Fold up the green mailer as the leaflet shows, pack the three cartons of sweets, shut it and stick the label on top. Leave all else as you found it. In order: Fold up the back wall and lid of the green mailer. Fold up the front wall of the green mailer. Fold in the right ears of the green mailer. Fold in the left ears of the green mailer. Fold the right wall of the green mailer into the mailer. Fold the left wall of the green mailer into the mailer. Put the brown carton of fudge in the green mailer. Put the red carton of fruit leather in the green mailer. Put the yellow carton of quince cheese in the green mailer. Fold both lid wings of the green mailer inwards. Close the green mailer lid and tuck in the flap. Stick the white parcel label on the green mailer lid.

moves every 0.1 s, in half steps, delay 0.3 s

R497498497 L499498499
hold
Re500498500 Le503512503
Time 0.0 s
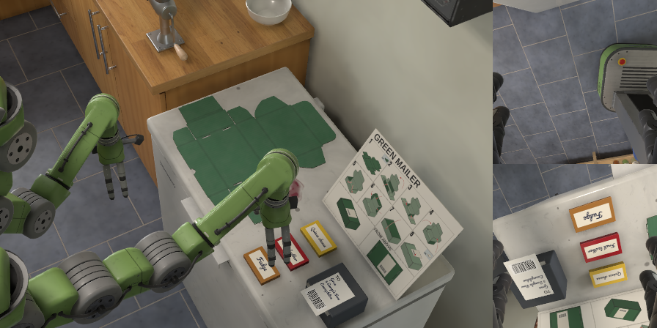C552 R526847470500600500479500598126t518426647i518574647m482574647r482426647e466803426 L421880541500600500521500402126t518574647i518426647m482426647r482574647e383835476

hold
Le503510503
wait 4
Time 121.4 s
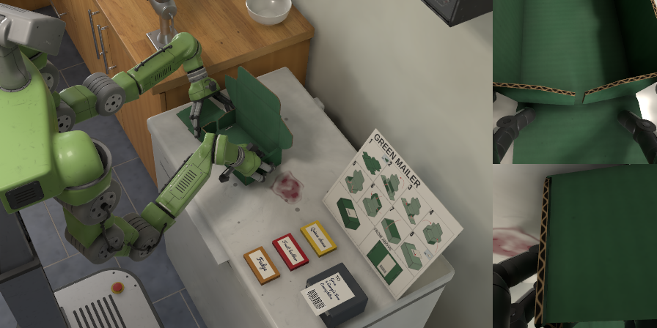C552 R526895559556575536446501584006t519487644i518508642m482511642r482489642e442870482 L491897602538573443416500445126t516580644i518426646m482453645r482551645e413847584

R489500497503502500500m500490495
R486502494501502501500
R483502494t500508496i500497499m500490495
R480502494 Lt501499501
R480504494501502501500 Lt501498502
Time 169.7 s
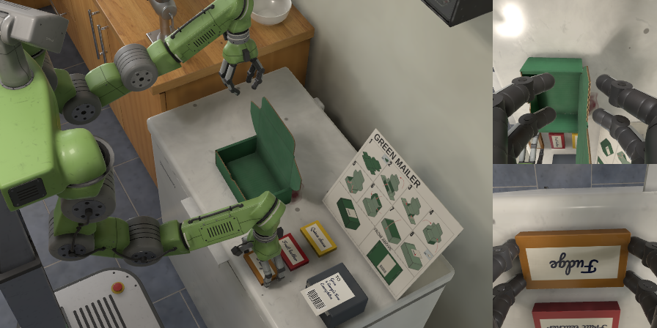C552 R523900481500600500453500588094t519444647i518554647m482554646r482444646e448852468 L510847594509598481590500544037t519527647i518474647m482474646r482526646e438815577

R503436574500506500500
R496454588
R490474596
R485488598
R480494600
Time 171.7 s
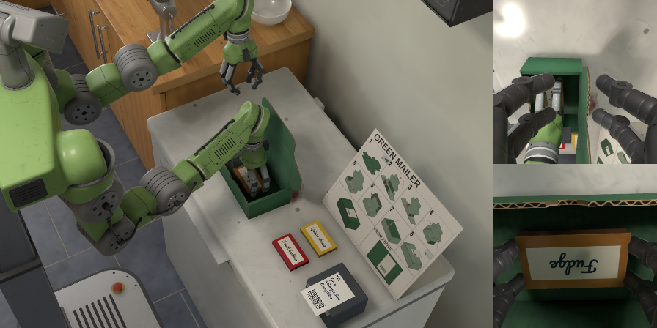C552 R516898550500600500456500590094t519444647i518554647m482554646r482444646e459842497 L510847594509598481590500544037t519527647i518474647m482474646r482526646e438815577

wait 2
Rt500507501i500486501m500486501r500516501
Rt500499500i500500501m500500501r500500501
Ri500501500m500501500r500499500
Rt500499500i500501500m500501500r500499500
Rt500498500i500501500m500501500r500499500
Rt500497500i500502500m500502500r500498500
Rt500493500i500509500m500509500r500492500
Rt500490500i500515500m500513500r500488500
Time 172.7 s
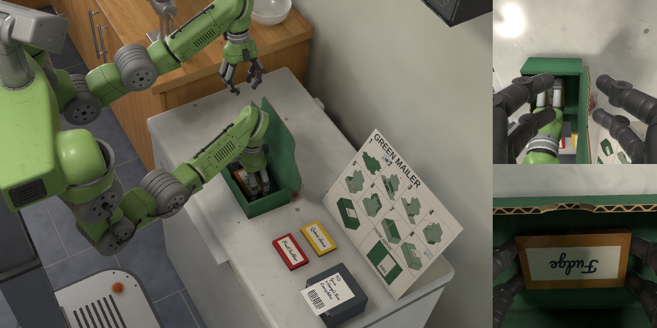C552 R516900550501600500456500590099t519442647i518556647m482557647r482442646e459843496 L510847595509598481590500544037t519527647i518474647m482474646r482526646e438815577

Ri500514500m500512500
Rt500494499i500506500m500506500
hold
Rt500499499
hold
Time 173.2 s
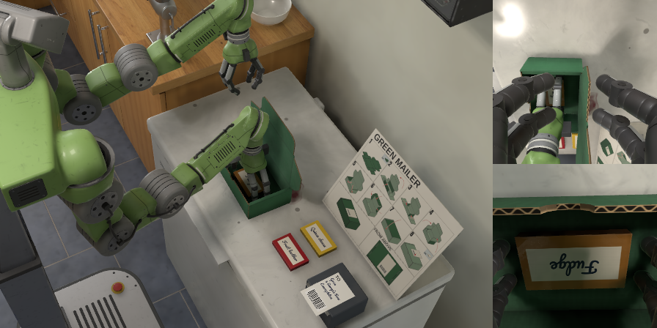C552 R516900550501600500456500590126t519430647i518572647m482571647r482430646e459843496 L510847595509598481590500544037t519527647i518474647m482474646r482526646e438815577

hold
hold
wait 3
R499482499
R499450499
R499424496
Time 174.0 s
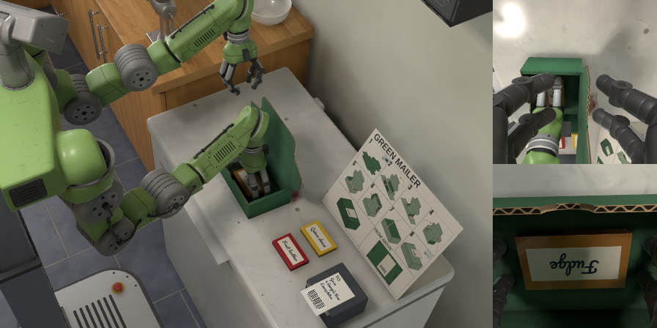C552 R516900550501600500456500590126t519429646i518571647m482571647r482429646e459843496 L510847595509598481590500544037t519527647i518474647m482474646r482526646e438815577

R500410492
R511420468e512464492
R528452433e512484475
R539482407e514500462
R544496397e514506460
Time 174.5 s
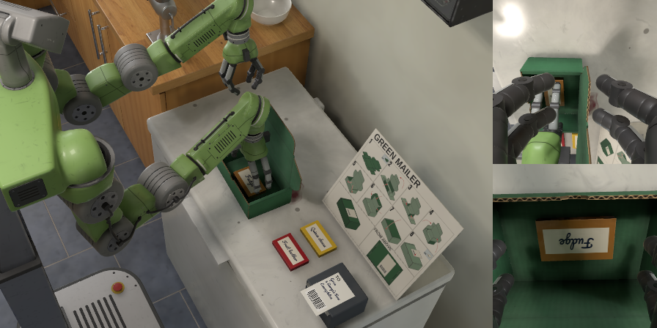C552 R517882547501600501456500590126t519429646i518571647m482571647r482429646e460835496 L510847595509598481590500544037t519527647i518474647m482474646r482526646e438815577

R545498396e514506460
R544500397e517506462
R542502398e518506464
R544502400
R541508405
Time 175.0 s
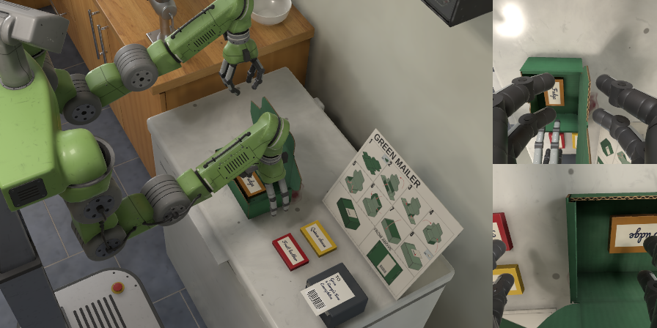C552 R529880520500600501456499590126t519429646i518571647m482571647r482429646e462836484 L510847594509598481590500544037t519527647i518474647m482474646r482526646e438815577

R536522412497498500500
R531532428499496499500
R525536444499496499500
R516528464499496499500
R505512485
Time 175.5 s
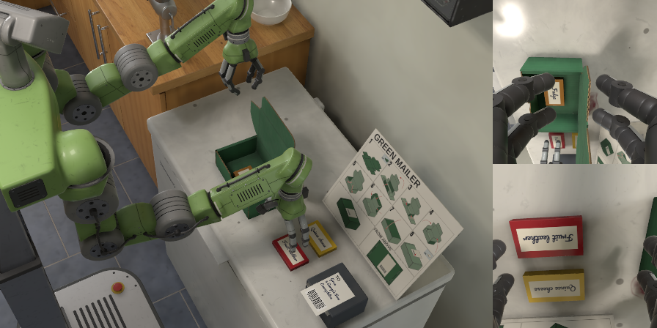C552 R540884496500600501454499589126t519429646i518571647m482571647r482429646e467839476 L510847594509598481590500544037t519527647i518474647m482474646r482526646e438815577

R497502497
hold
hold
hold
R501526501t500504501i500498500m500497500r500504501
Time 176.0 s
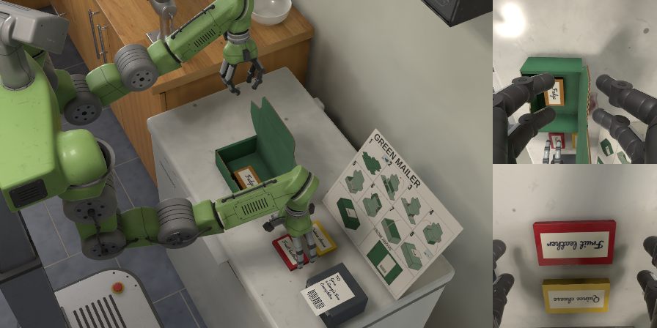C552 R542888491500600500453500588126t519429646i518571647m482571647r482429646e468841474 L510847594509598481590500544037t519527647i518474647m482474646r482526646e438815577

R503552503t500509501i500492500m500492500r500509501
R501560501500502500500t500512500i500489500m500489500r500513500
R500550500t500509500i500489500m500489500r500511500
R499528499500500500500t500506500i500490500m500489500r500510500
Rt500504500i500490500m500489500r500510500
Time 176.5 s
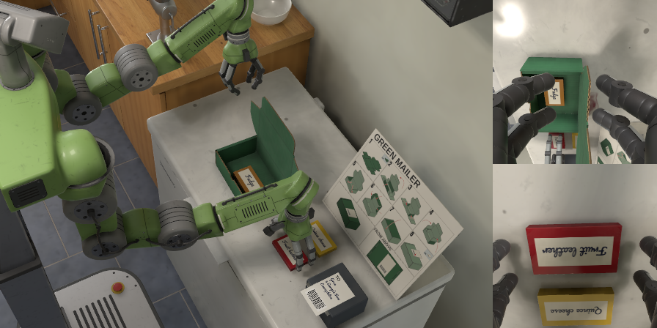C552 R543897491500600500453500588110t519438647i518564647m482563647r482438647e468845474 L510847594509598481590500544037t519527647i518474647m482474646r482526646e438815577

Rt500505500i500490500m500501500r500499500
Rt500498501i500496501m500495501r500507501
Rt500505502i500486501m500483501r500518501
Rt500514501i500476500m500472499r500529499
Rt500516501i500474500m500472499r500530499
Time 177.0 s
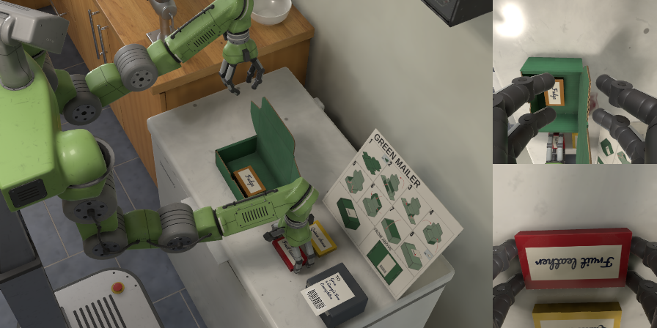C552 R543901491500600500453500588098t519442647i518555647m482556647r482443647e468847474 L510847594509598481590500544037t519527647i518474647m482474646r482526646e438815577

Rr500530499
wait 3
R497496500
R497472500e504498502 Le504498502
R496442504
R489422524500504500500
R480416543500506500500
R471426563500504500500
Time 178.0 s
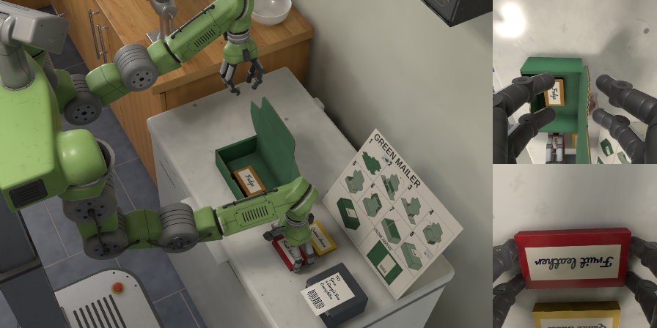C552 R543897491500600500453500588095t519443648i518554647m482554647r482444647e468846474 L510847594509598481590500544037t519527647i518474647m482474646r482526646e438815577

R463444578500504500500
R457466589
R454486594
R454496594
R452498593
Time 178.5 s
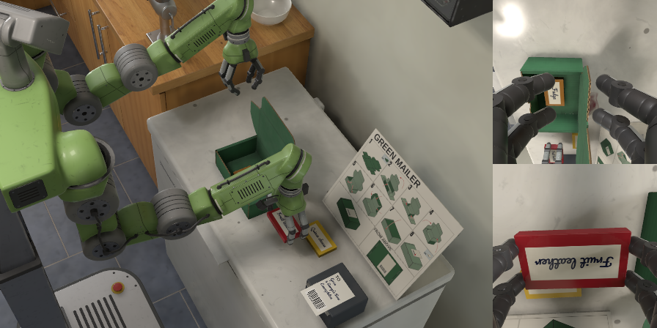C552 R536879507501600500457500590095t519443648i518554647m482554647r482444647e465836481 L510847594509598481590500544037t519527647i518474647m482474646r482526646e438814577

R452498593
R452498593
R454500592
R457508586
R468536562
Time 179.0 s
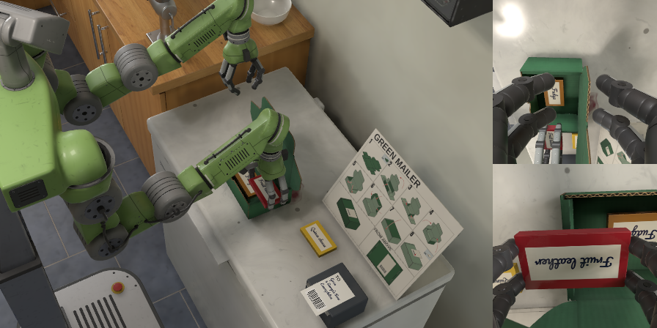C552 R524879533500600499457501590095t519443648i518554647m482554647r482444647e461833491 L510847595509598481590500544037t519527647i518474647m482474646r482526646e438814577

R480560535
R491564511
R497554500
R499540496
R499530496
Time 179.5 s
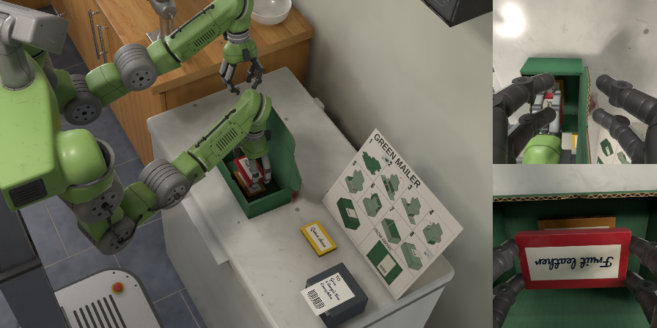C552 R516888550500600499457501590095t519443648i518554647m482554647r482444647e460837497 L510847595509598481590500544037t519527647i518474647m482474646r482526646e438814577

R499516499
hold
hold
hold
hold
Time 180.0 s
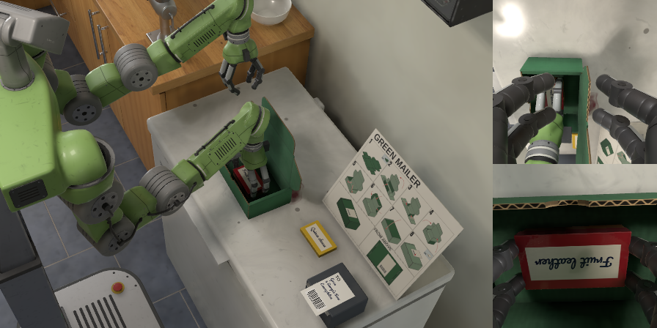C552 R516897550500600500457500590095t519443648i518554647m482554647r482444647e460841497 L510847595509598481590500544037t519527647i518474647m482474646r482526646e438814577

hold
R499498496
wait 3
Rt500507501i500487501m500486501r500515501
Rt501500500i500500501m500500501r500500501
Rt500499500i500501500m500501500r500499500
Rt500498500i500501500m500501500r500499500
Rt500498500i500501500m500501500r500498500
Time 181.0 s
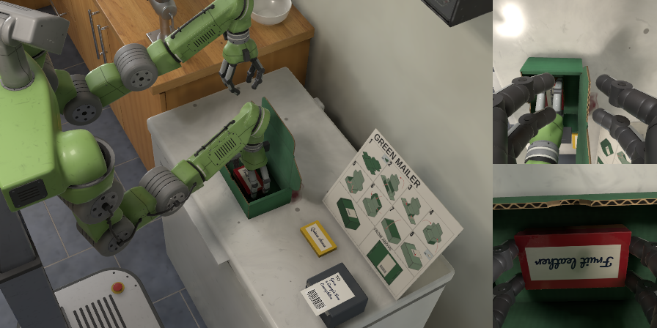C552 R516896550500600500457500590096t519443648i518555647m482555647r482443647e459841497 L510847595509598481590500544037t519527647i518474647m482474646r482526646e438814577

Rt500498500i500502500m500502500r500498500
Rt500493500i500509500m500509500r500492500
Rt499489500i500514500m500513500r500488500
Rt499491499i500511499
Rt500495499i500506499m500506499
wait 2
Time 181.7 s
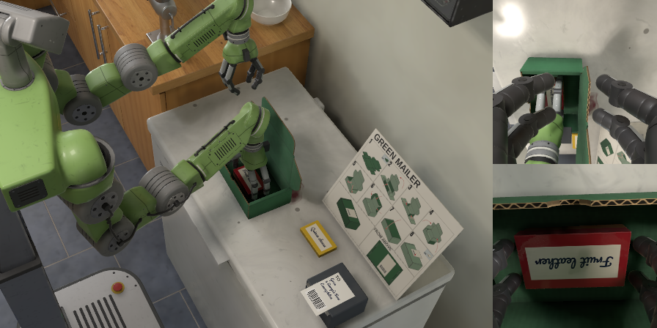C552 R516896550500600500457500590120t519431648i518568648m482568647r482431647e459841497 L510847595509598481590500544037t519527647i518474647m482474646r482526646e438814577

hold
hold
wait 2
R499482499
R499454499
R502432493
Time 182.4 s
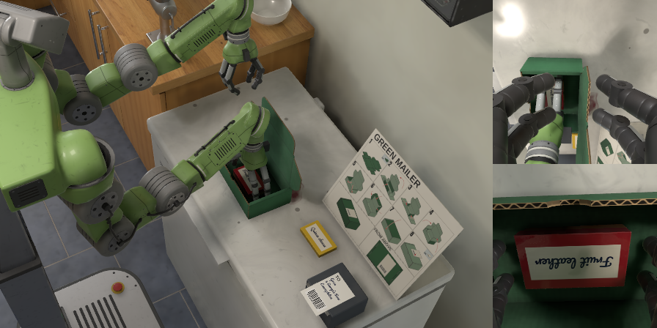C552 R516896550500600500457500590126t519428647i518571647m482571646r482429647e459841497 L510847595509598481590500544037t519527647i518474647m482474646r482526646e438814577

R505420482
R519434458
R535466432
R545492413
R549498406
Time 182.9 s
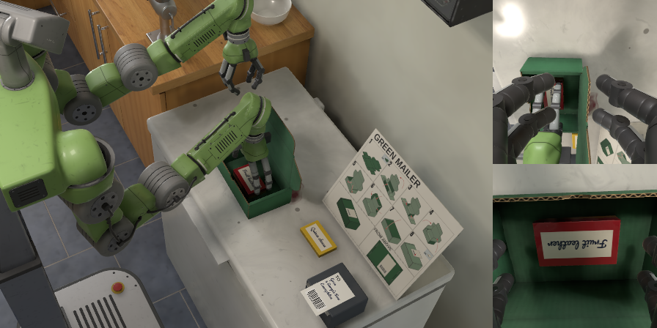C552 R517884548501600500457500590126t519428647i518571647m482571646r482429647e460834496 L510847595509598481590500544037t519527647i518474647m482474646r482526646e438814577

R549500406
R548500407
R547500410
R550502413
R557506423
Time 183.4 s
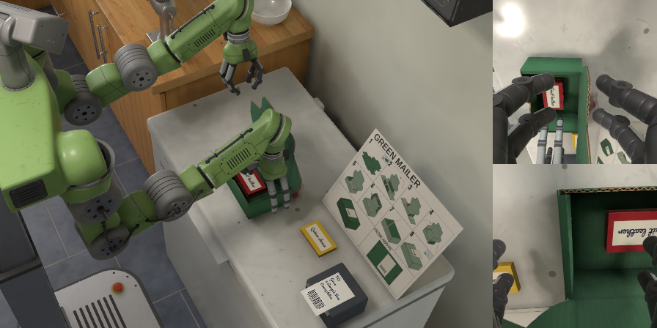C552 R530879523500600501457499590126t519428647i518571647m482571646r482429647e465833485 L510847594509598481590500544037t519527647i518474647m482474646r482526646e438814577

R565514440499498499500
R572520463499496499500
R574526483499496499500
R571526494499496499500
R559522500
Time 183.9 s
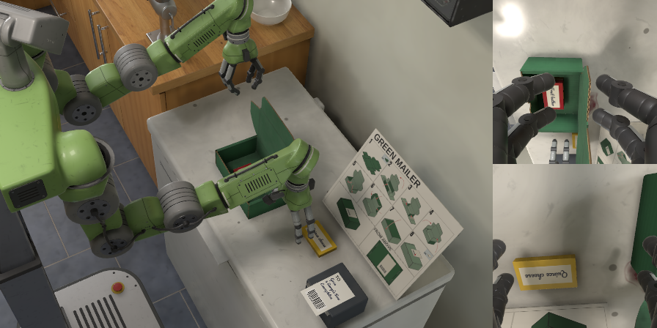C552 R546882503499600500456499590126t519428647i518571647m482571646r482429647e476833480 L510847594509598481590500544037t519527647i518474647m482474646r482526646e438815577

R538514500502498496500
R514504501
hold
hold
R497498503
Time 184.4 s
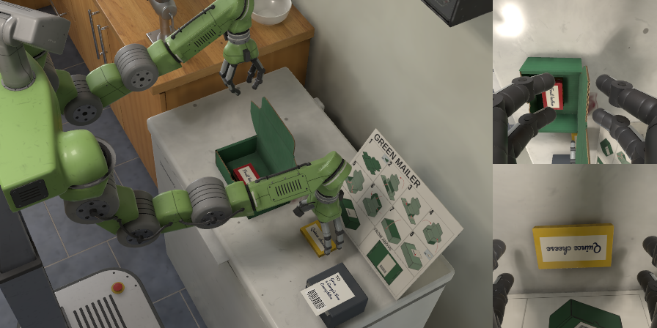C552 R562888501499600500453499588126t519428647i518571647m482571646r482429647e488831481 L510847594509598482590500544037t519527647i518474647m482474646r482526646e438815577

R500514503499500499500t500506500i500495500m500494500r500505500
R503540506t500511500i500489500m500488500r500511500
R501556504t500511500i500489500m500488500r500511500
R499554501t500508500i500489500m500488500r500511500
R497538500t500505500i500489500m500488500r500511500
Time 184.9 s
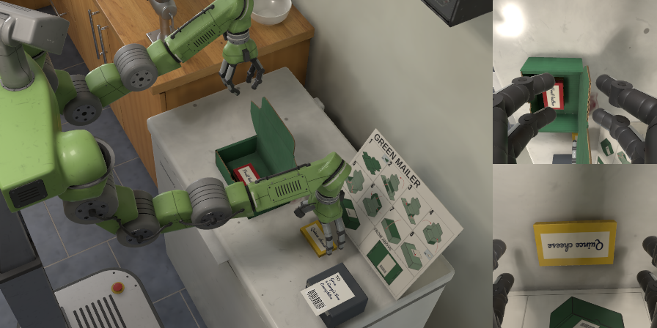C552 R562891502500600500453500588119t519432647i518568647m482567647r482432647e488833481 L510847594509598481590500544037t519527647i518474647m482474646r482526646e438815577

R497516500t500505500i500490500m500495500r500511500
Rt500499500i500499500m500498500r500501500
Rt500502501i500490501m500487501r500511501
Rt500510502i500479501m500476501r500522501
Rt500516501i500472499m500470499r500530499
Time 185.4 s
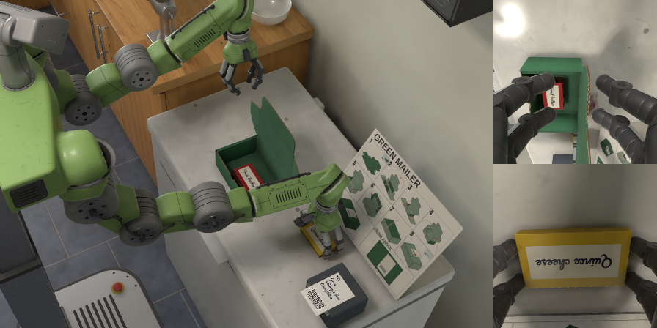C552 R563901502500600500453500588097t519443647i518555647m482556646r482443646e488836482 L510847594509598481590500544037t519527647i518474647m482474646r482526646e438814577

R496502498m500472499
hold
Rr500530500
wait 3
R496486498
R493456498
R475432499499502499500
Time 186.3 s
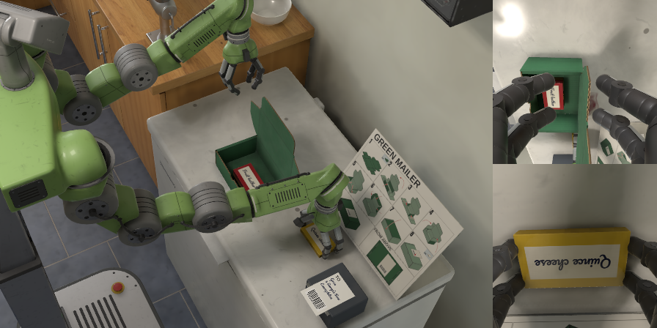C552 R563901502500600500453500588094t519443647i518553647m482553647r482443647e488836482 L510847594509598481590500544037t519527647i518474647m482474646r482526646e438814577

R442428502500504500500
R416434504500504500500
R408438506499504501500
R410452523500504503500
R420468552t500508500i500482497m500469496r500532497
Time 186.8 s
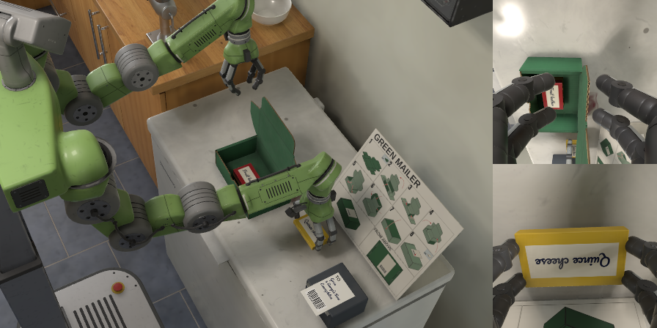C552 R553886503502600500455501589094t519443647i518553647m482553647r482443647e478835480 L510847594509598481590500544037t519527647i518474647m482474646r482526646e438814577

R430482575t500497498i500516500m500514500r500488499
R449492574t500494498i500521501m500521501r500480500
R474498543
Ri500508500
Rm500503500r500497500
